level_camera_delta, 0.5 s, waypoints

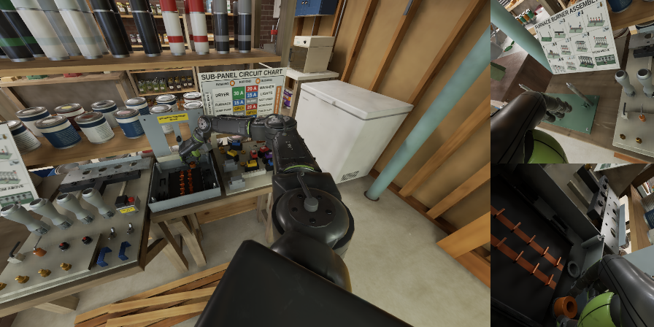R -245 486 580, -3 98 19, -97 2 -25, 11, tips 16 29 124, 16 64 125, 6 45 63, -10 43 56, -22 42 51. L -550 210 59, 0 100 0, 88 0 -48, 96, tips 15 12 123, 21 -106 124, 4 -106 125, -13 -107 122, -28 -104 102. Base. Head -61 40. Camera 1355, 0 64 77, 100 0 0

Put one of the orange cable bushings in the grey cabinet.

R501504501501500500499t500499500i500501500m500500500r500500500l500500500 L500500500 B500500500
